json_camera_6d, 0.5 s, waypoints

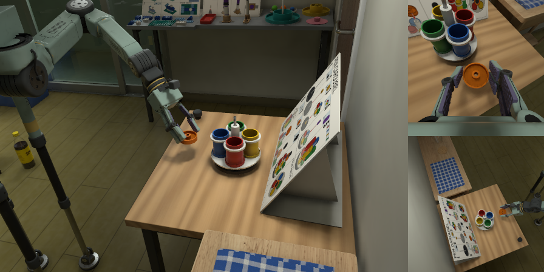R -51 -13 1053, 55 84 -6, -68 40 -62, 54. Camera 662, -7 -83 -56
{"arm": {"position": [-0.051, -0.013, 1.053], "rotation": [0.491, -0.376, -0.786, -0.679, 0.400, -0.616], "gripper": 0.054}}

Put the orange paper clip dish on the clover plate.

{"arm": {"position": [0.032, -0.096, 0.972], "rotation": [0.612, -0.520, -0.596, -0.351, 0.497, -0.794], "gripper": 0.045}}
